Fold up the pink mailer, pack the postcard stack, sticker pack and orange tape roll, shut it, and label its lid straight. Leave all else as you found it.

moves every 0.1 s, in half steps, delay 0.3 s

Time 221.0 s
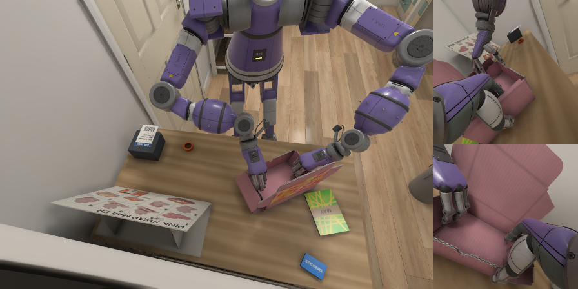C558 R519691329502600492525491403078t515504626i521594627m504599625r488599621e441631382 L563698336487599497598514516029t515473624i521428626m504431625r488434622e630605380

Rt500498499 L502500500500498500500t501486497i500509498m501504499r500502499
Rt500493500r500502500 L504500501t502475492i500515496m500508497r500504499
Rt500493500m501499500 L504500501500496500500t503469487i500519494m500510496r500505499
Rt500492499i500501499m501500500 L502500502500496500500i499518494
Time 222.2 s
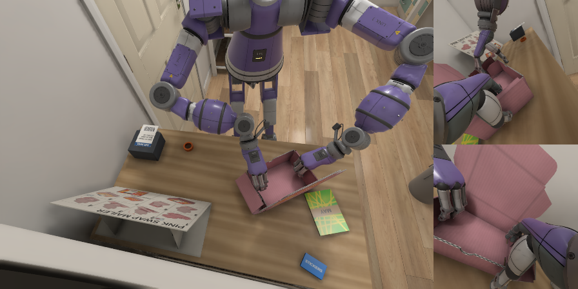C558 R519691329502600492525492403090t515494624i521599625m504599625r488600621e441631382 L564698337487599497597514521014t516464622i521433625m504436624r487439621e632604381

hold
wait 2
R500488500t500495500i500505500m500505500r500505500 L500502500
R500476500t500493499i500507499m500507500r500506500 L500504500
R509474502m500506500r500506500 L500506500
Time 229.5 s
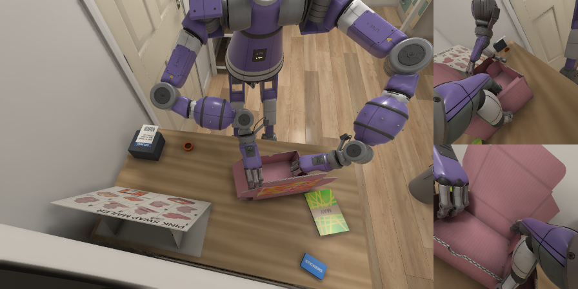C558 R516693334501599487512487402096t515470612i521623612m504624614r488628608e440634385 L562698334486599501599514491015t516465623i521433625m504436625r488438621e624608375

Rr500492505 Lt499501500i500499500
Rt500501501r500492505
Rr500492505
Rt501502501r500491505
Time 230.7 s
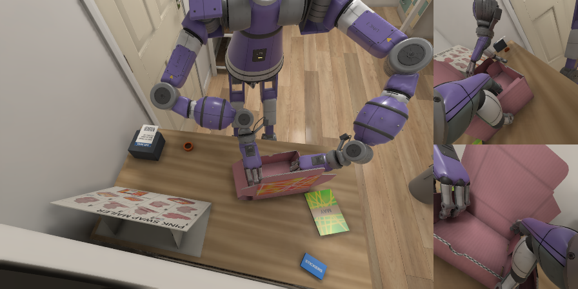C558 R516693334501599485512485402096t515470612i521623612m504624614r487625610e440634385 L562698334486599501599514491023t515469624i521429625m504432625r488436621e623608375

Ri500496504m500494504r500494504
Rt500501500i500499501m500499500r500493505
Rt500508504i500497501m500498500
Rt500509504i500496501m500498500r500489507
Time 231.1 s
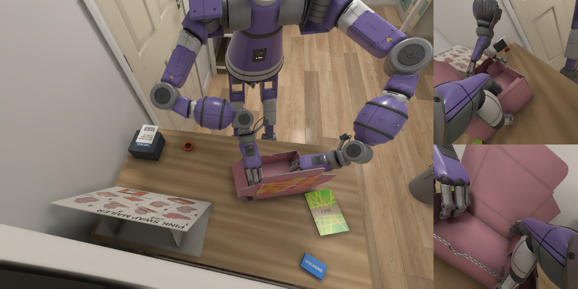C558 R516693334501599485512485402096t515469612i521620615m504619618r487625611e440634385 L562698334486599501599514491025t515470624i521428625m504432625r488436621e623608375

Rt500506504i500498501
Rt500503502m500499501
Rt500503501i500499501m500499501r500489506
Rm500498501
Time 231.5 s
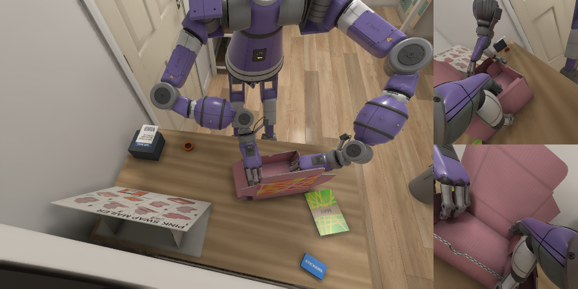C558 R516693334501599485512485402096t515476616i521616617m504617618r487624612e440634385 L562698334486599501599514491025t515470624i521428625m504432625r488436621e623608375

Rt500503501i500498501m500498501r500489506
Rt500503501i500498501m500498501r500489506
Rt500503502r500488506 Li500501500
Ri500498501m500499501
Rm500499501
Rt500502501i500499501r500488506
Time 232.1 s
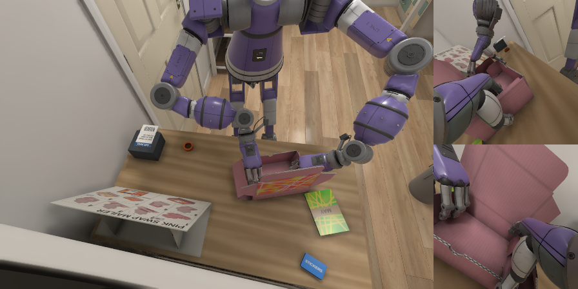C558 R516693334501599484512484402096t515479617i521615618m504614620r487623614e440634385 L562698334486599501599514491025t515470624i521428625m504432625r488436621e623608375

Rt500502501i500499501m500499501 Lm500501499
R500514498t500503501m500498501r500488506 Li500501499
R499514494i500498501r500488506
R499516492t501503501m500498501r500487506
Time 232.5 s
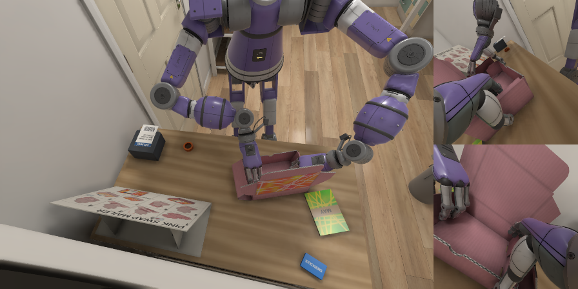C558 R516693334501599484512484402096t515481618i521613619m504613621r487622614e440634385 L562698334486599501599514491025t515470624i521429626m504432625r488436621e623608375

R499516492
R499518496 Li500501500m500501500
R500518498t500500501
Rt500499500i500501500 Lm501501501
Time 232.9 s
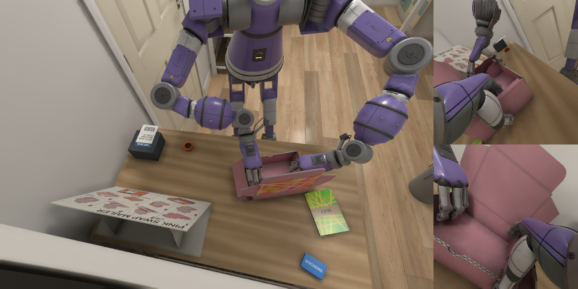C558 R516692333501599483512483402096t515482619i521611620m504611622r487620615e440634385 L562698335486599501599514491025t515470624i521429625m504432624r488436621e623608375

Rt501498500m500501500 Li500501501
Rr501488506
Rt501499499 Lm500501500
Rt501501500
Rt500505502i500498501m500499501
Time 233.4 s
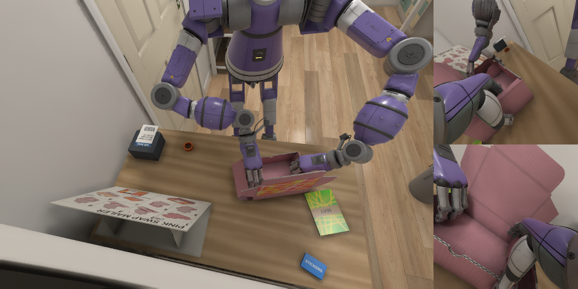C558 R516692332501599483512483402096t514480619i521612620m504611622r487620615e441634385 L562698335486599501599514491025t515470624i521429625m505432625r488436621e623608375

R497520505
Rt500505502i500497501m500498501r500488505 Li500501499m499501499
R497518505t501505502i500497501m500497501r500486506
hold
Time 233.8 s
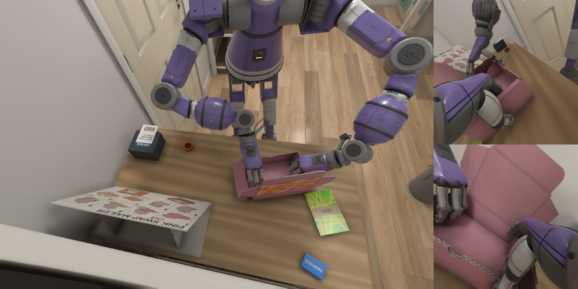C558 R516692332501599483512483402096t515481619i520611621m504611623r487620616e441634385 L562698335486599501599514491025t515470624i521429626m504432625r488436621e623608375

hold
Rt500503501
Rr501485506
Rt500503501
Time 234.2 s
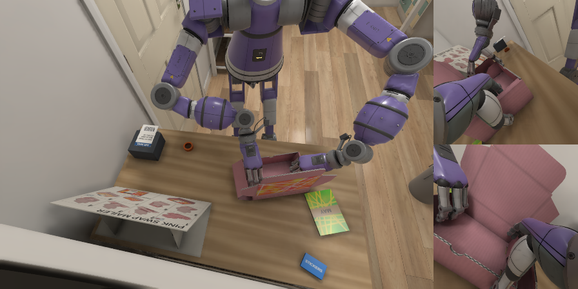C558 R516692333501599483512483402096t515484620i520608622m504608624r487620616e440634385 L562698335486599501599514491025t515470624i521429625m504432625r488436621e623608375

Ri501499501m500499500
Lm501501500
Rt500503501i500499501 Lt500499500i500499500m501500500r500502500
Rm500499501r500485506 L502502498t500497500m500499500r500505500
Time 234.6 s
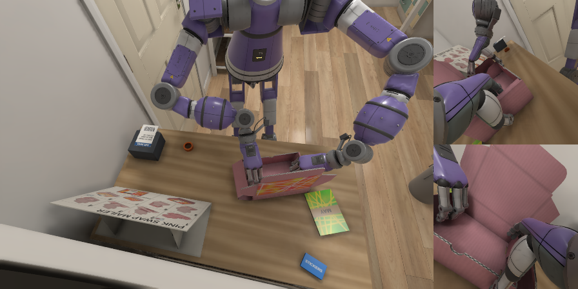C558 R516692333501599483512483402096t515486621i521608622m504607624r487620616e440634385 L562698335486599501599514491025t515470624i521429625m503432625r488436621e623608375

Rt500501500m500500501 L504502499500498500500
Rt500499500i500501500 L504500499500496500500t500497500r500499500
Rt500498499i500502499m500501500 L504500497500496500500t500497500
Rt500498499 L504500497500496500500i500499500r500499499
Rt500498499 L504500499500496500500t500497500
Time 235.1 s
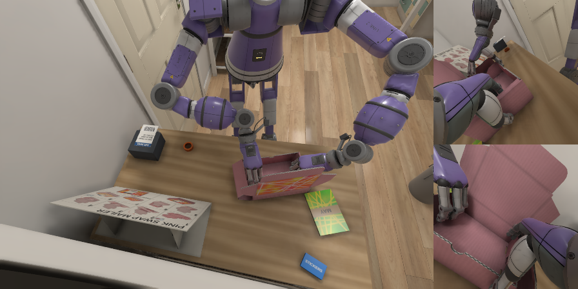C558 R516692333501599483512483402096t515486621i521607623m504607625r487619616e440634385 L562698335486599501599514491023t515468624i521428625m504431625r488438622e624608376

Rt500499500r500485505 L504500499500496500500
Ri500501499m500503498r500493502 L502500498502496500500t500497500m501500500r500501500
Ri500500501m500501499r500489504 L502500498t500497500
Rm500499500r500485506
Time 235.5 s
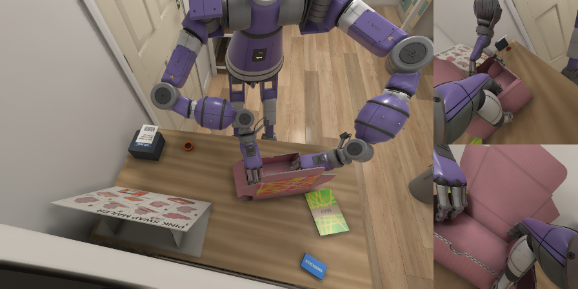C558 R516692333501599483512483402096t515484620i521609622m504608625r487619616e440634385 L562698335486599500599514494021t515465624i521427625m504430625r488434622e625608376

Rt500501501 Lt501491496i500506499m500504499r500501499
Rt500501500 Lt502479491i500513498m500508498
Ri500499500m500499501 L500502498t504471485i499518495m500510496r500503499
Lt503474487i499514496m500508497r500503499
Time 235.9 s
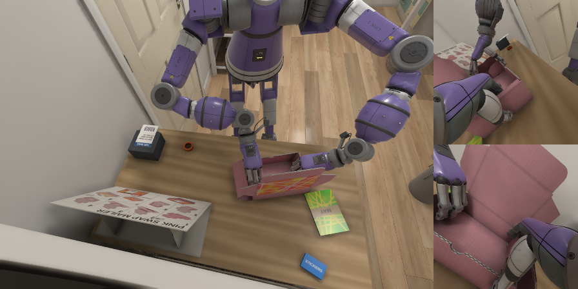C558 R516692333501599483512483402096t515483620i521610623m504608624r487619616e440634385 L563698335487599501599513496020t515463624i521427625m505430625r487433622e625607376

Lt502477488i499513496r500504499
Lm500505499r500503499
hold
Rt500499500 Lm500505499r500502500
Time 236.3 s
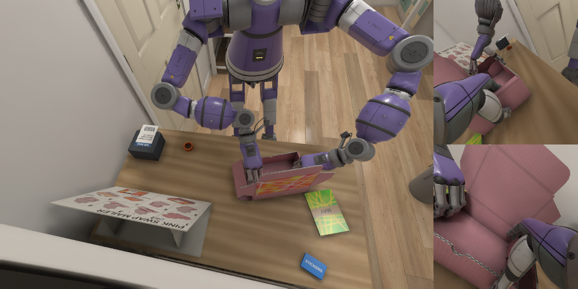C558 R516692333501599483512483402096t515484620i521608623m504607625r486618616e440634385 L564698335487599501599513496004t516455621i521435624m504437623r487437621e625608377

R497518505 Lt502478489i500513496m500506498
R498506509
R500492510510498498500
R510474512508494499500i500503499m500505498r501494502e496482489 Lt502477489i499514496m500506498r501503499
R521462516502490500500r502498500e499480484
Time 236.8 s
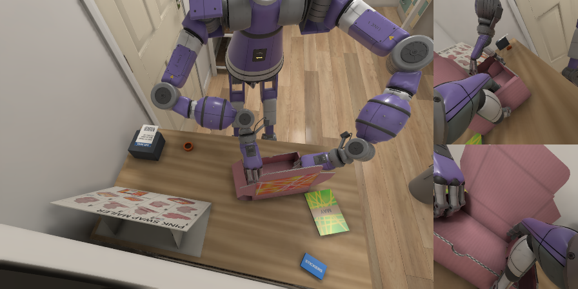C558 R516692333501599483512483402096t515483620i521608623m504607625r486618616e440634385 L564698335487599501599513496004t516455621i521436624m504437624r487439621e625608377

R532454516496484501500 Li499515495m500508497
R534458516494478501500m500501499
R533464514492472500500r500501500
R531474513488468500500
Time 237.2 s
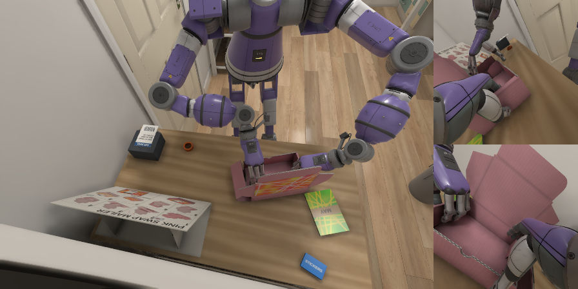C558 R518687335502599485516485402096t515483620i521611622m504611623r487610619e440632383 L563698334487599501599514495003t516454622i520434625m504437624r488439621e625608376

R529482513486466503500
R529484513486464503500
R529484511488466500500e491482496
R529482511488466500500
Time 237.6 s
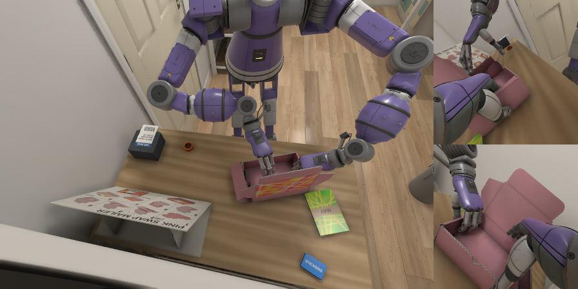C558 R525679338505598479534479408096t515483620i521611622m504611623r488612619e439629382 L563698334487599501599514496003t516454622i520435625m504437624r488439621e625608376

R529482511488466500500
R527484511488468500500
R516490507492480500500 Lt501479489i500517494m501509496r500504499
hold
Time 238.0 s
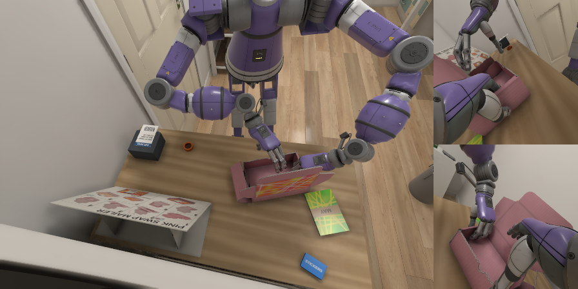C558 R532675341510595470558470424096t515483620i521611622m504612622r488612619e437625381 L563698334487599501599514496003t516454622i520435625m504437624r488439621e625608376

R500502500500498500500
hold
hold
R500500500
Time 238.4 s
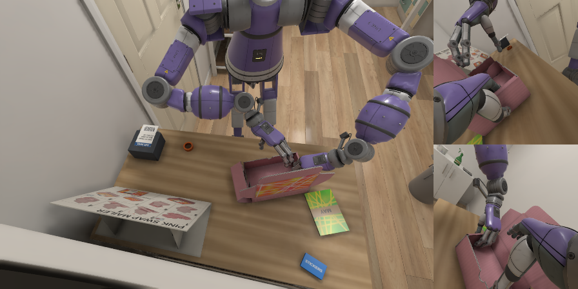C558 R535673342514593467567466434096t515483620i521611622m504612622r488612619e437624381 L563698334487599501599514496003t516454622i520435625m504437624r488439621e625608376

Ri499499500m500493501r499498500
Rt500502502i497497501m500469497r499477502 Lt501479490r500505498
Rt500504502i496496501m501444479r500445489
Rt500505503i496496502m502444457r503434459
Ri497497501m501467461r503455450
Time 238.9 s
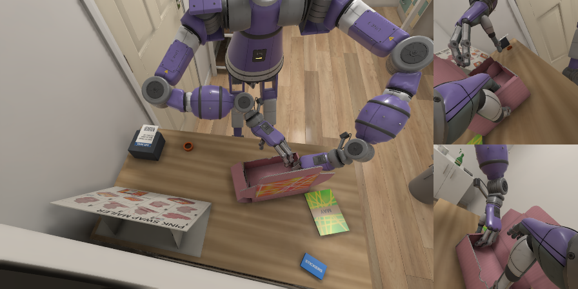C558 R535673342514593467567467434096t515483620i520610622m504607623r487610619e437624381 L563698334487599501599513496003t516454622i520435625m504437624r488439621e625608376

Rm501489478
Rm501498493
Rm500499494r500500494
Rm500499495r500501496
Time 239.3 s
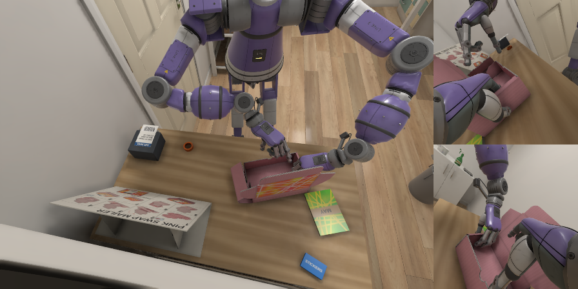C558 R535673342514593467567467434073t515487623i516606623m506545582r490540576e437624381 L563698334487599501599513496003t516454622i520435625m504437624r487440621e625608376

Rr500501497
hold
hold
hold
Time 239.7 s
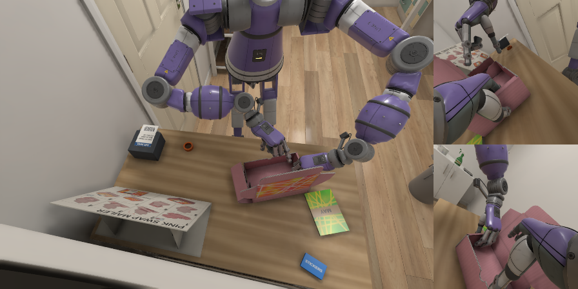C558 R535673342514593467567467434072t515488623i515606624m506544575r490540567e437624381 L563698334487599501599513496003t516454622i520435625m504437624r487440621e625608376

Lt500479490
hold
hold
hold
hold
hold
hold
hold
hold
Lt499480490i500516494
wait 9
Lt499481491r501505497
hold
hold
hold
hold
hold
hold
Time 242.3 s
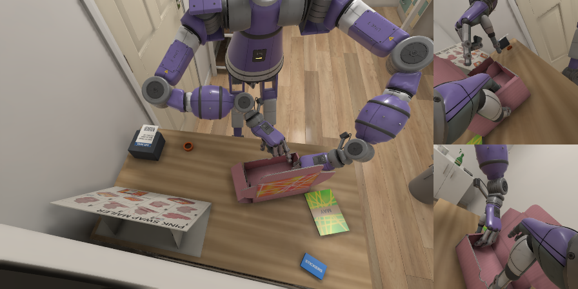C558 R535673342514593467567467434072t515488623i515606624m506543574r490540566e437624381 L563698334487599501599513496003t515455623i521435624m504438624r488440620e625608376

hold
R512500500494488501500t500508502i500492502
R525500501488474500500t500514502i500486502
R531500502486468499500t500515500i500484497
R531500502486466499500t500512495i500488493
R529500503486466501500t500510490i500490486e508484488
R529500501484466501500t501511484i501489486e510484486
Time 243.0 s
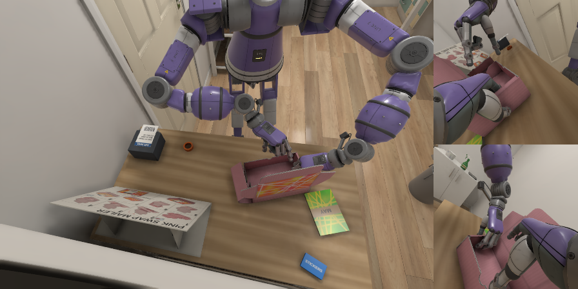C558 R538673342518592464575463444056t515498625i515594626m506543574r490540566e437624380 L563698334487599501599513496003t515455623i521435624m504438624r488440620e625608376

R529500501486468499500t500509487i501489490e510488488
R527502503486468499500t500509492i500497496
R527500503486466499500t500503497i500498499
R527502503486468501500t500503499i500498500
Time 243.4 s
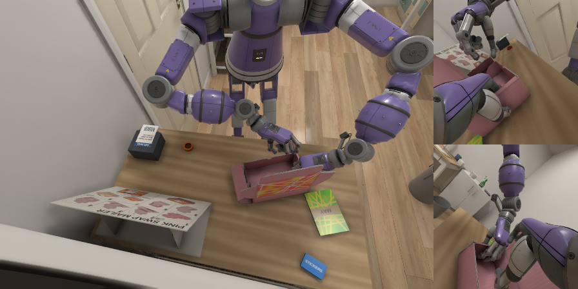C558 R544673342526588460585459466035t516511615i516580612m506543574r490540566e439621378 L563698334487599501599513496003t515455623i521435624m504438624r488440620e625607376

R527500503486468501500t500501499i500497499
R527500503486466499500t500506499i501493498m500500498r500500498
R529504503486466499500t501500500i500499500m500501500r500500499
R538510505486470501500t501503499i501496499m500500499r500500499
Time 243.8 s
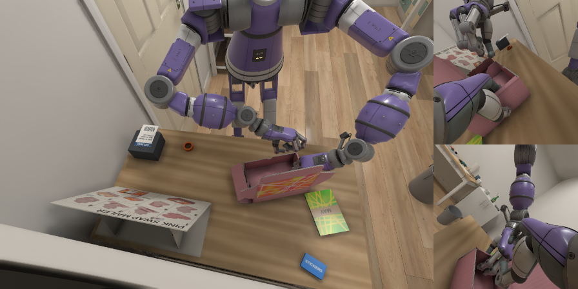C558 R551673343537583458590457494025t516519607i516574608m506543574r490540566e442619375 L563698334487599501599513496003t515455623i521435624m504438624r488441620e625608376

R556526508490478500500t500499500i499503501m500500501r500500501
R569542511494488501500
R550546509498496500500
R519538503i500501500
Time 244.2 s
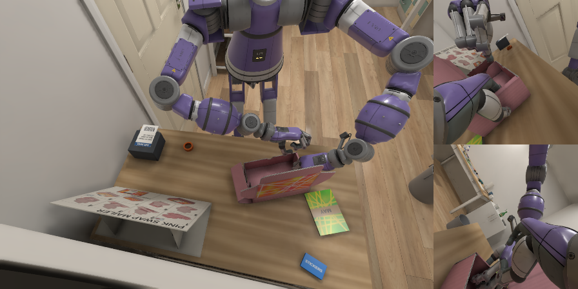C558 R558674343546579459589457517021t517521606i517570607m506544574r490540565e447618372 L563698334487599501599513496003t515455623i521435624m504438624r488441620e625607376

R498532500
R494526499
R494526499
R494528499t501499501
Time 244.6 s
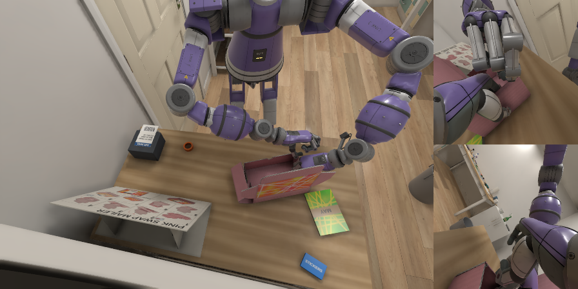C558 R568683345548578460588457523022t516521606i517573608m506544574r490540566e456626371 L563698334487599501599513496003t515455623i521435624m504438624r488441620e625607376

R494534499
R492538500t505494503
R493534497502500500500t506490505
R495530497t509486506 Lt499479490i500515495r500503499
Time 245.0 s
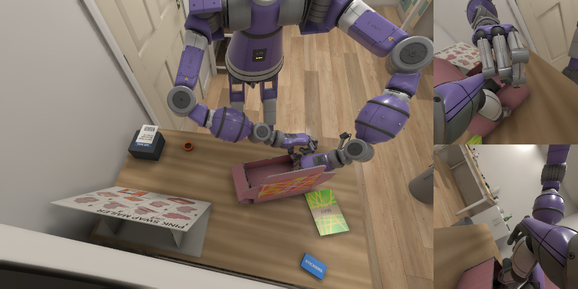C558 R567686345549578460587457523017t513526604i517573607m506544574r490540566e456629373 L563699334487599501599513496004t515455623i521435624m504438624r488441620e625608376

Rt511483506
Rt512481507
Rt513479506
Rt514478505
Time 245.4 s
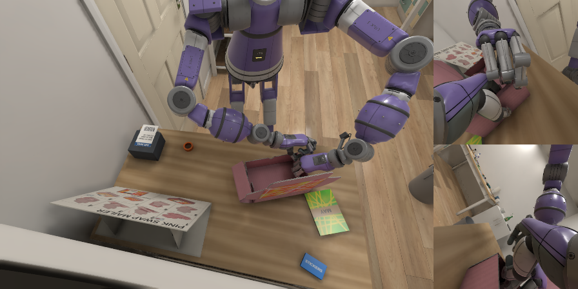C558 R566688345548578460588458524012t511531602i517573607m506544574r490540566e456629373 L563699334487599501599513496004t515456623i521436624m504439624r487441619e625608376

Rt513478504
Rt514478503
Rt513479503
Rt512479502 Lt500485493i500511496m500506497r501503499
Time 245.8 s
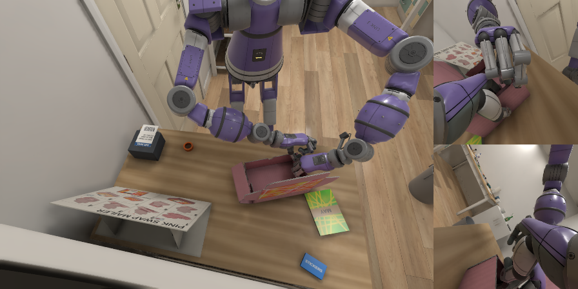C558 R566687345548578459588459524017t512526606i517573607m506544574r490540566e456628372 L563699334487599501599513496004t515456623i521435625m504438624r487441620e625608376

Rt512479501 Lt500496498i500503499m500502499r500501500
Rt511478501 Lt500501500i499500500m501500500r499500500
Rt511480500 Lt500499500i500501500m501500500r499500500
Rt511482500 Li500501500
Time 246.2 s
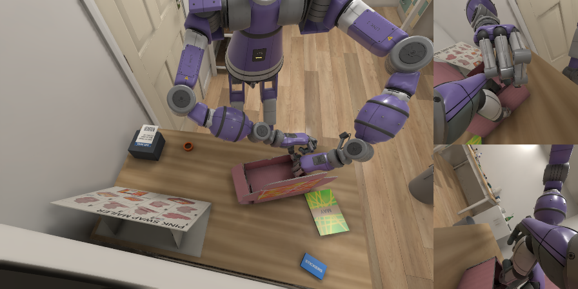C558 R566686346547578459588459524019t512524607i517573607m506544574r490540566e456628372 L563698335487599501599513496004t514456623i521435625m504438624r487441620e625608376

Rt511483500 Lm499501500r501500500
Rt511485500
Rt511486500 Lr501501499
Rt510487500 Lt501497499m500502499
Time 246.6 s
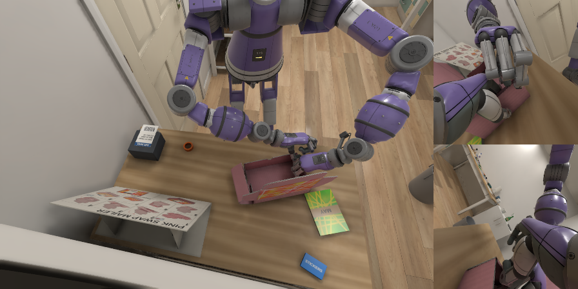C558 R566687346547578459588459524019t511524607i517573607m506544574r490540566e456628372 L563698335487599501599513496008t514458624i521434625m505437624r486440620e625608376

Lt501496498i500502499
hold
Lt501495498i500503499
hold
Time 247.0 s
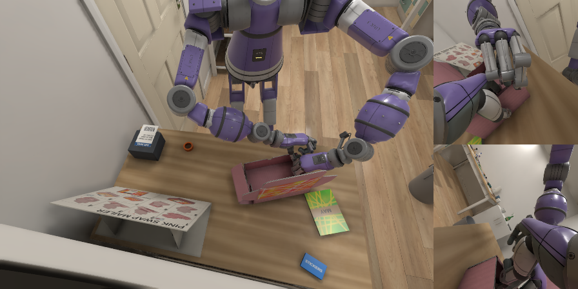C558 R566687345547578459588459524017t511526605i517573607m506544574r490540566e456628372 L563698335487599501599513496008t514458624i521434625m504437624r487440620e625608376

Lt501500500i500501500m500500501r500497502
Rt509486501 Lt501496498i500502499
L501500496t501494498i500504499m500501500r500498501
L503500493i500503499
Li500504499r500501500
Rt508486502 L501500496
hold
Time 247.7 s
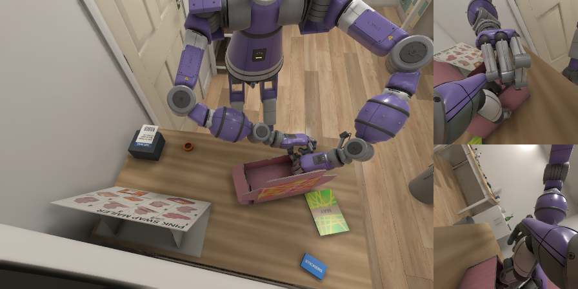C558 R566687345548578459588459524017t511526605i517573607m506544574r490540566e456629372 L563698335487599501599513496006t515457623i521434625m504437625r487438621e625608376

Rt507486502 Lt499496498r500501500
Lt500488495i499509498m501504498r500502499
Lt502477489i499515496m501508497r500504499
Lt503474486i499517494m501509496
Lt502474486i499517494
Li499517494r501503499
Lr501504499
hold
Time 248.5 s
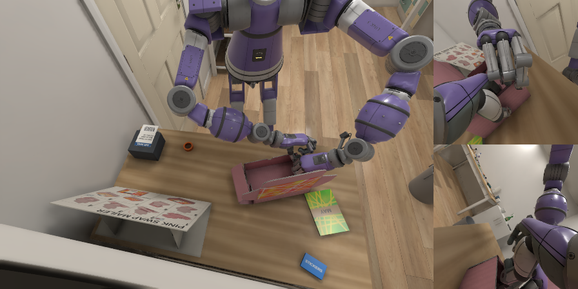C558 R566687345548578459588459524017t510526605i517573607m506544574r490540566e456629373 L563698335487599501599513496004t516455622i521435625m505438625r488441621e625608376

hold
Lt501482491i500512496m500506498r500502499
Lt500495498i500504499m500502499r500501500
R497532494 Lt500501500i500499500m500499500r500499500
R497534494
hold
Rt508486502
hold
Lt500498500i500501500
Lt499505501i500499500m499503500r500503500
Lm499504500r500504500
Lt500498499i500503500m500501500r500499500
Lt502483494i500510498m501503498r500499500
Lt503472487i499516495m501507497
Lt503473486i499517494m500508496r500503499
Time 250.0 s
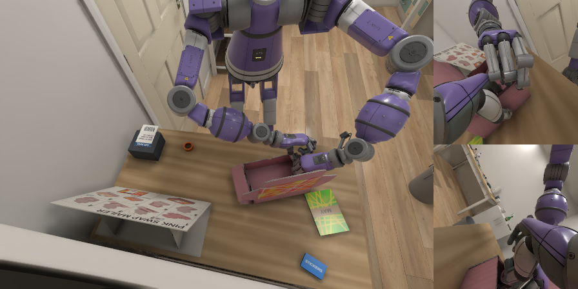C558 R566687346548578459588459524017t509526604i517573607m506544574r490540566e456629373 L563698334486599501599514496011t515461624i521433625m504438625r488441622e625608376

Lt502478489i499515495r500504498
Lt501484493i500512496m500506497r500503499
hold
Lt502482492i500513496
Lt501483492i500512496
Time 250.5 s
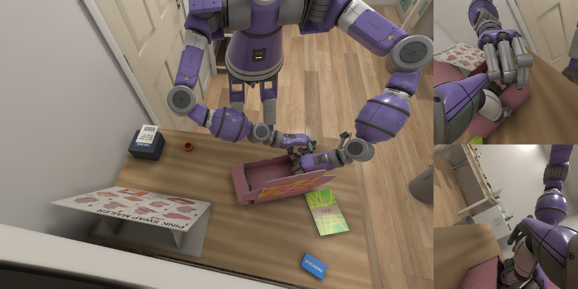C558 R566687346548578459588459524017t509526604i517573607m506544574r490540566e456629373 L563698334487599501599513496004t516455623i521435625m504438625r487441621e625608376

Lm500506498
Lr500502499
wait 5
L501504496
hold
hold
R507510495
R514486497
R510464508 Lt501480490i499514495m501507497r501503499
R494450522 Lt501478489i499516495m501508497
R463448529506500497500t501503499 Lt502475487i499517494
